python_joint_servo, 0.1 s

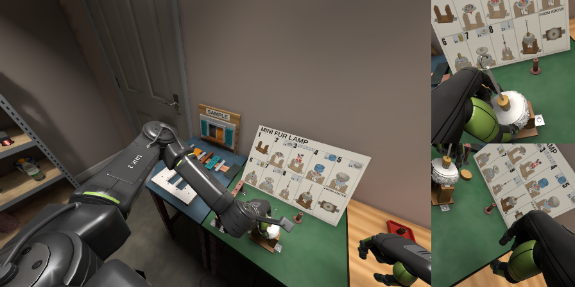R joints 56 82 -64 135 -113 54 -155, 373 -247 174, -1 0 -100, 85 53 -1, 15, tips 15 26 124, 15 68 125, 7 44 74, -10 40 66, -22 39 59. L joints 86 27 -115 127 -156 71 -47, 393 -8 104, 4 -39 -92, -100 -8 -1, 32, tips 15 -13 124, 15 -77 125, 6 -44 64, -10 -42 57, -21 -41 52. Torso joints 451. Base. Camera 99 38 634, 71 37 -61, 46 -89 0
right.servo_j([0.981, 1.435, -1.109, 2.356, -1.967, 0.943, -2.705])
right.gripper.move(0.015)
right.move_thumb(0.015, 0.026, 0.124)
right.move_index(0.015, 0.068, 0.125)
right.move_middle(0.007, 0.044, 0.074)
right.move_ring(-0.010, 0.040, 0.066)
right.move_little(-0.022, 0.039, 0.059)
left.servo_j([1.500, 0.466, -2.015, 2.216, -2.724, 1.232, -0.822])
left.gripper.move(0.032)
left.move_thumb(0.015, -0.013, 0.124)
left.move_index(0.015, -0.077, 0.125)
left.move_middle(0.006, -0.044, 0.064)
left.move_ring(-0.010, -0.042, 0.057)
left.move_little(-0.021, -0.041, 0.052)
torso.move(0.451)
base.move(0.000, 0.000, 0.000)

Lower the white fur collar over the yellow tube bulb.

right.gripper.move(0.014)
right.move_middle(0.007, 0.043, 0.074)
right.move_ring(-0.010, 0.041, 0.065)
left.servo_j([1.498, 0.465, -2.016, 2.215, -2.726, 1.233, -0.821])
left.gripper.move(0.035)
left.move_thumb(0.015, -0.009, 0.124)
left.move_index(0.015, -0.084, 0.125)
left.move_middle(0.006, -0.044, 0.070)
left.move_ring(-0.010, -0.041, 0.061)
left.move_little(-0.020, -0.040, 0.058)
